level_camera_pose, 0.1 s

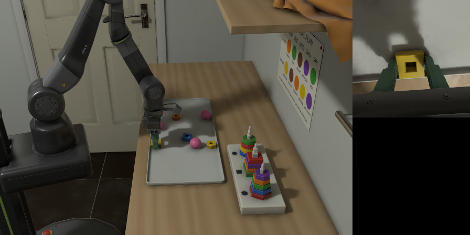R -99 800 1204, 0 100 0, 1 0 -100, 42. Base. Camera 1619, -1 50 87, 100 3 0
R475700551500600500501500400042 B500500500

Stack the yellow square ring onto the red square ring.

R475700551500600500501500400026
